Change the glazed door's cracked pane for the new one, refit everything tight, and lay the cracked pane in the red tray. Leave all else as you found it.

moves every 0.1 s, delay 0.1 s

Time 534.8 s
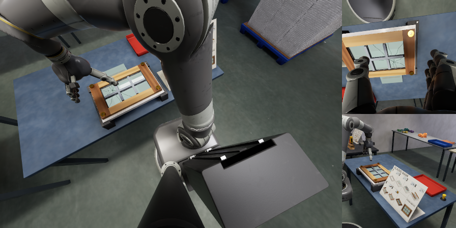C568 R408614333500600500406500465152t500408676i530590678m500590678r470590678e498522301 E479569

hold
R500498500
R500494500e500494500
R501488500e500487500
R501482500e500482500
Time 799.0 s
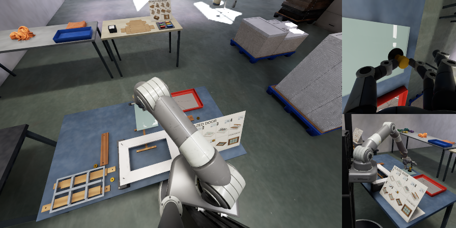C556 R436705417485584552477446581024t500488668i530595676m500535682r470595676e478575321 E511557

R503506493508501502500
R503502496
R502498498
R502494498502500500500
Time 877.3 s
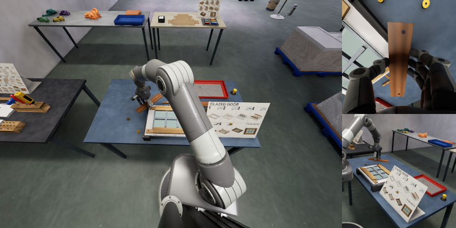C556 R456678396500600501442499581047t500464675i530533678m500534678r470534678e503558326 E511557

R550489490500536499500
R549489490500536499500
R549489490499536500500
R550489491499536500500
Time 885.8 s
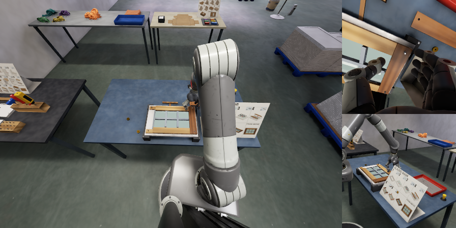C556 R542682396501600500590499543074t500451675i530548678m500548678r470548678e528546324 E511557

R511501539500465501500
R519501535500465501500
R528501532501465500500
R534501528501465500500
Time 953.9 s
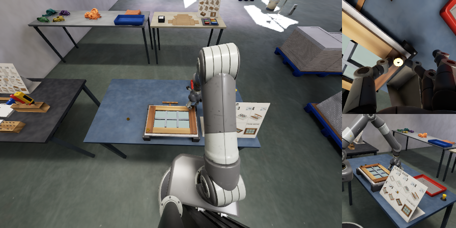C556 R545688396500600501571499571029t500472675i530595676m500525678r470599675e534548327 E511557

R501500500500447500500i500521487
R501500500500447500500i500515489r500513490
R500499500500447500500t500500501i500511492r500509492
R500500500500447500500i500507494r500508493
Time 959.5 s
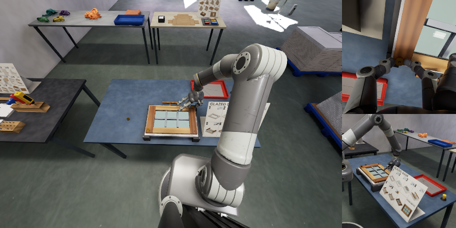C556 R545688396500600501401500487021t500478676i530623658m500522678r470622659e559549327 E511557

R501500500500521500500i500492506r500492506
R501499500500543500500t500515494i500492506m500475489r500492506
R500499500500552500500i500492506m500475490r500492506
R500500500500553500500i500492505r500492505
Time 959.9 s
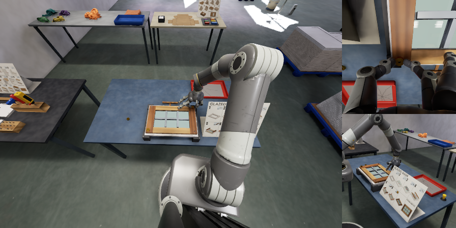C556 R545688396500600500405500531019t500479675i530613666m500521678r470613666e554548327 E511557

R500499500500553500500i500492505r500492505
R500499500500554500500i500492505r500492505
R500500501501553500500i500492504r500492505
R500499501501553500500
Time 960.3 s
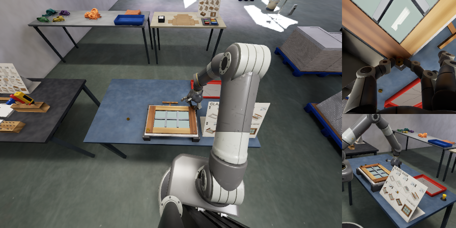C556 R545688396500600500460500591018t500479675i530604672m500521678r470604672e545548327 E511557

R501499501500553501500
R501500501500553501500i500495502r500499500
R501500501500553500500
R501500501500553499500
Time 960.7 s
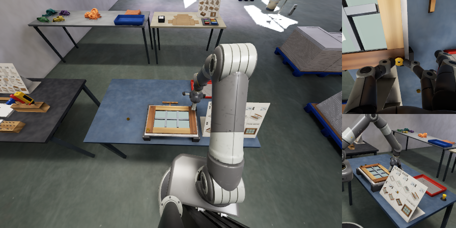C556 R545688396500600500540500591018t500478675i530597675m500520678r470599675e537548328 E511557

R501500501500553500500m500477490r500498501e475503500
R501500501501553500500
R501500501501553499500
R501500501500553500500t500513496m500481493r500498500
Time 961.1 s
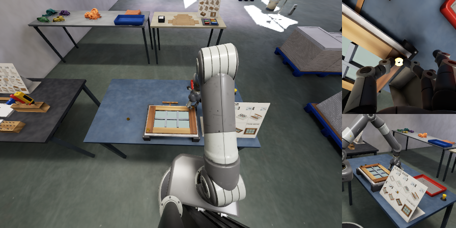C556 R545688396500600500595500531018t500478675i530595676m500520678r470597676e526550328 E511557

R501500501500553500500t500505499m500493498r500500499
R501500501500548500500t500499500m500501500r500502499
R501500501500511499500t500498500m500502500
R502500501500469499500t500497499m500503499r500501500
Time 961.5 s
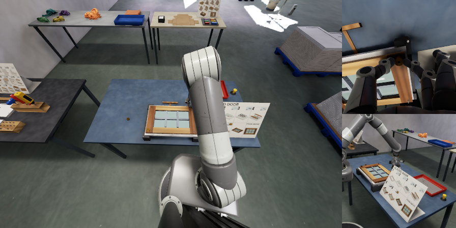C556 R545688396500600500593501462022t500477676i530595676m500522678r470598675e520552328 E511557

R502500500500449500500t500496499m500503499
R500500499500446500500m500503500
R500500499500446500500t500498500
R500500499500447500500
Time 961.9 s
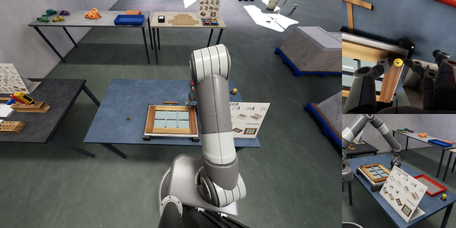C556 R545688396500600501593500536029t500473675i530595676m500525678r470598675e529549328 E511557

R501500500500447500500i500514493m500501500r500513493
R500500499500447500500i500520489r500516490
R500500500500447500500i500522486r500516490
R500500500500447499500i500515489r500514490
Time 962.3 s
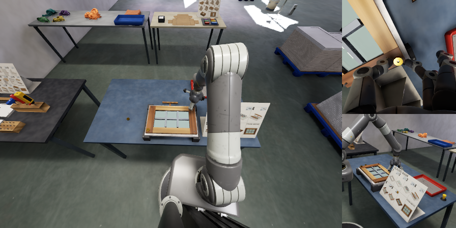C556 R545688396500600501536499593030t500472675i530610668m500525678r470610668e539548327 E511557

R500500500500447499500i500510492r500511491
R500500500499447500500i500506495r500507494
R500500500499448500500i500504497r500503497
R500500500500447500500r500503497
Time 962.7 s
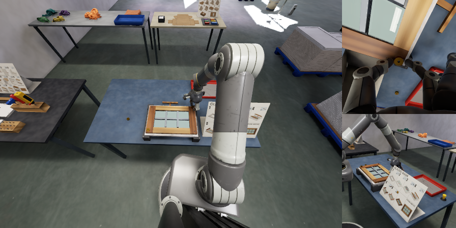C556 R545688396500600501455500589030t500472675i530623659m500526678r470620661e548548327 E511557

R500500499500447500500i500501499r500505496
R501500500500447500500t500502500m500497500
R501500500500447500500t500509500m500496500
R500500500500450500500t500504500m500496500r500503497
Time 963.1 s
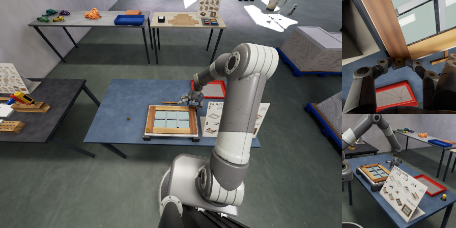C556 R545688396500600501403500526028t500473675i530622659m500524678r470622659e557549327 E511557

R499500500500469500500t500504500m500499500
R500500500500490500500t500499500
Rt500505499i500502498m500490497r500501499
Rt500511496i500498501m500481493r500498501
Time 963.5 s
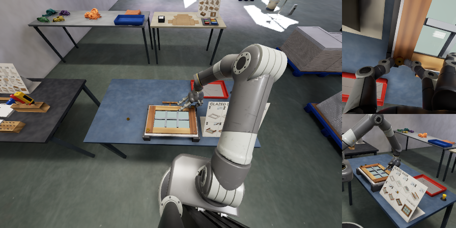C556 R545688396500600501401500487024t500477676i530621660m500524678r470621660e560550327 E511557

R500500500500503500500t500516494i500495504m500475490r500494504
R501500500500521500500i500493505r500493505
R501500499500542500500t500515494i500495504m500476490r500495504
R500500499500551500500i500497502r500498501
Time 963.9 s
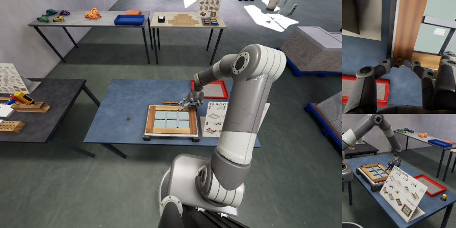C556 R545688396500600501401500511019t500479675i530611668m500521678r470610669e556549327 E511557

R500500500500553500500i500499500
R500500500500554500500
R500500500500554500500i500501499r500502498
R500500500500553501500
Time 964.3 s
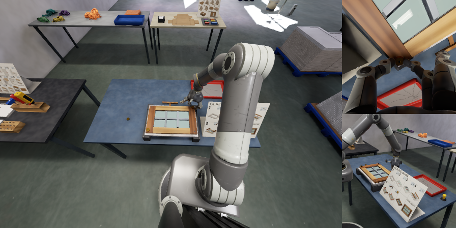C556 R545688396501600500442500581019t500479675i530604673m500521677r470604673e547548327 E511557

R500500501500552501500
R500500501500553500500
R500500501500553500500
R500500501501553500500
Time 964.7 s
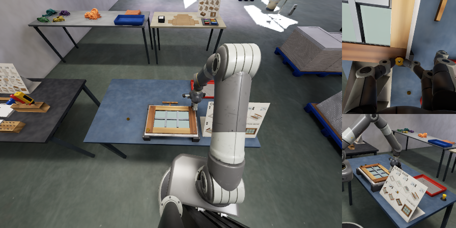C556 R545688396500600500521500598019t500478675i530603673m500520677r470602674e539548328 E511557

R500500501501553500500
R500500502500553500500
R501500502500553500500
R501500502500553500500
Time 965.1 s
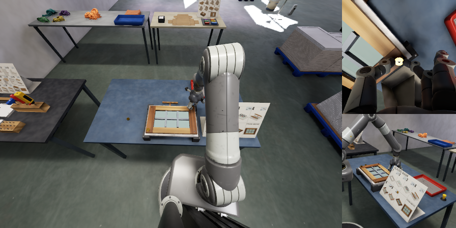C556 R545688396500600500586500550019t500478675i530603673m500520677r470602674e530549328 E511557

R501500501500553499500t500513495i500505497m500482493r500506497e473506500
R501500501500553499500t500505499i500502499m500493498r500502499
R502500502501548499500t500499500i500501500m500501500r500499500
R502500501501511500500t500498500i500498501m500502500
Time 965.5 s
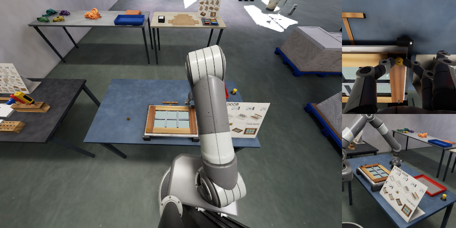C556 R545688396500600500596500471020t500478675i530605672m500521678r470605672e520552328 E511557

R501501500500469500500t500497500m500503500r500498501
R501500499500450499500t500497500
R501500499500446499500t500498500i500503499m500502500r500505498
R500500499500446500500t500499500
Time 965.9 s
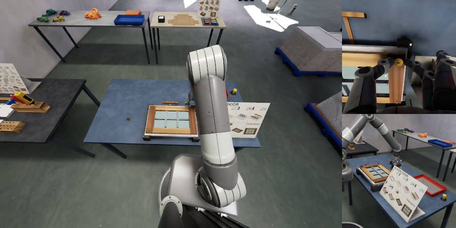C556 R545688396500600501599499516026t500474676i530603673m500523678r470602674e527549328 E511557

R500500500500447500500i500504497r500504498
R500500500499447500500t500499500i500509493m500501500r500508494
R500500500499447500500i500508494r500508494
R501500500500447500500t500499500i500506496m500501500r500509493
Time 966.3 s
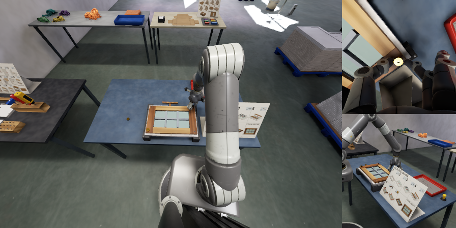C556 R545688396500600500554500584028t500473676i530606672m500525678r470609669e537548328 E511557

R501500500500447500500i500510493m500501500r500509493
R500499500500447500500t500499500r500509493
R500500500500447500500i500514489r500508494
R500500500500447500500r500505496
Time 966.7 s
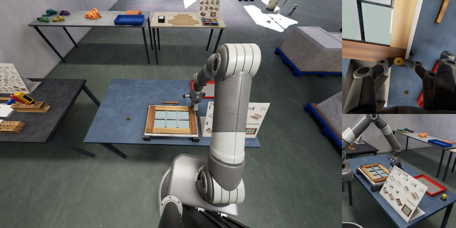C556 R545688396500600501474499597030t500472676i530615666m500526678r470621660e546548327 E511557

R500500500500447500500i500508493r500502498
R500500500500447500500i500505496
R500500499500448499500t500503500i500504496m500497500
R500500500500448499500t500505500i500503497m500495500r500501499
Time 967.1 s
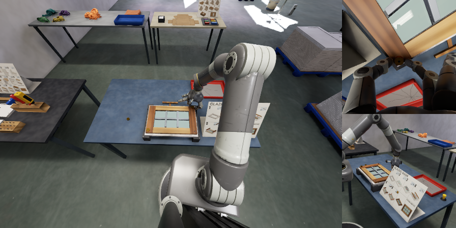C556 R545688396500600501411500546030t500472676i530622659m500526678r470624658e555548327 E511557

R500500500500450500500
R500500500500468500500t500504500m500499500
R501500499500489500500t500504500m500501500
Rt500504500
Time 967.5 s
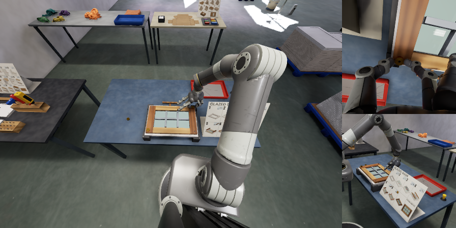C556 R545688396500600501401500487023t500477676i530624657m500524678r470624657e560550327 E511557

R500500500t500504498i500499501m500491497r500499501
R500500500500503500500t500509497i500493506m500482494r500493506
R500500500500521500500t500510496m500481493
R500500500500543500500t500510496i500492506m500482493r500492506
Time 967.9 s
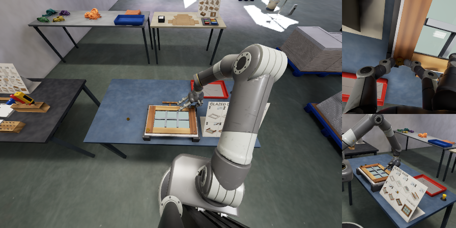C556 R545688396500600501400500494020t500479675i530621660m500522678r470621660e558549327 E511557

R500500500500552500500t500512495i500492506m500480492r500492506
R500500500500553501500t500513495i500492506m500478492r500492506
R500500500500553501500t500514494i500492505m500476490r500492505
R500500501500553500500i500492505r500492505
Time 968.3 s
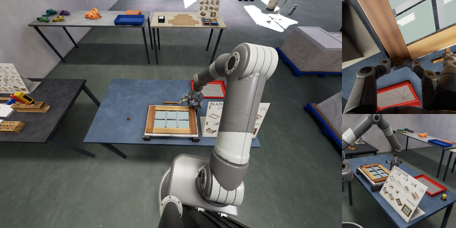C556 R545688396500600501426500567019t500479675i530612667m500521678r470612667e550548327 E511557

R500500501500553500500i500492505r500492505
R500499501500553500500i500492505m500477491r500492505
R501500501500553500500t500515494i500492504r500493504e477500500
R501500501501553500500
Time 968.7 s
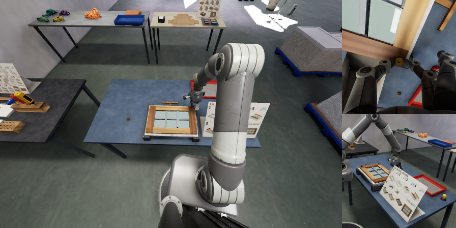C556 R545688396500600500500500600018t500479675i530602673m500520677r470602673e541548328 E511557

R501500501501553500500
R501500501500553500500i500496501r500498501
R501500501500553500500
R501500501501553500500
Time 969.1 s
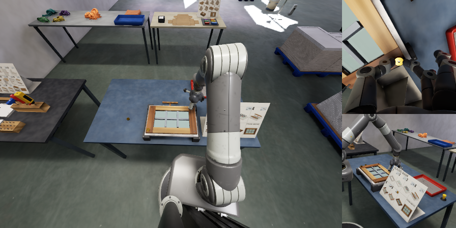C556 R545688396500600500574500567018t500479675i530596676m500520677r470598675e532549328 E511557

R501500501501553500500
R501500501500553500500t500512496m500482493r500499500
R501500501500553500500t500505499m500493498
R501500501500548499500t500499500m500501500r500501500
